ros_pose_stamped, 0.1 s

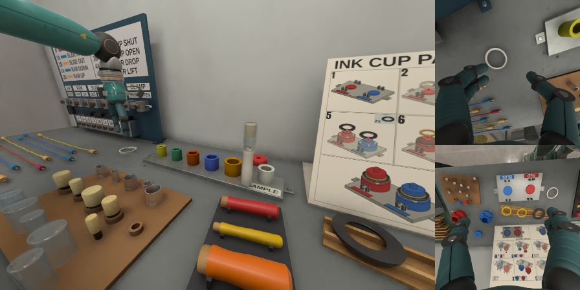R 261 -355 306, 1 -2 -100, 1 100 -2, 126, tips 0 -75 146, 12 74 147, -12 74 147. L 480 530 88, 0 2 -100, -41 -91 -2, 65, tips 0 42 146, 12 -40 146, -12 -40 146. Base. Head 26 20. Camera 191 41 207, 85 41 -34, 44 -90 0
right_pose: {position: {x: 0.2610, y: -0.3552, z: 0.3058}, orientation: {x: 0.005, y: 1.000, z: -0.008, w: 0.003}}
right_gripper: {position: 0.1261}
right_thumb: {thumb_x: 0.0000, thumb_y: -0.0749, thumb_z: 0.1456}
right_index: {index_x: 0.0115, index_y: 0.0736, index_z: 0.1467}
right_middle: {middle_x: -0.0115, middle_y: 0.0736, middle_z: 0.1467}
left_pose: {position: {x: 0.4804, y: 0.5301, z: 0.0883}, orientation: {x: -0.978, y: 0.207, z: 0.000, w: 0.009}}
left_gripper: {position: 0.0649}
left_thumb: {thumb_x: 0.0000, thumb_y: 0.0417, thumb_z: 0.1456}
left_index: {index_x: 0.0115, index_y: -0.0403, index_z: 0.1465}
left_middle: {middle_x: -0.0115, middle_y: -0.0403, middle_z: 0.1465}
base: {forward: 0.0000, left: 0.0000, turn_left: 0.000}
head: {pan: 0.451, tilt: 0.350}

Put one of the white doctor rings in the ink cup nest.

right_pose: {position: {x: 0.2611, y: -0.3551, z: 0.3059}, orientation: {x: 0.005, y: 1.000, z: -0.008, w: 0.003}}
left_pose: {position: {x: 0.4877, y: 0.5403, z: 0.0743}, orientation: {x: -0.972, y: 0.233, z: -0.001, w: 0.009}}
left_thumb: {thumb_x: 0.0000, thumb_y: 0.0418, thumb_z: 0.1456}
left_index: {index_x: 0.0115, index_y: -0.0404, index_z: 0.1464}
left_middle: {middle_x: -0.0115, middle_y: -0.0404, middle_z: 0.1464}
head: {pan: 0.449, tilt: 0.350}
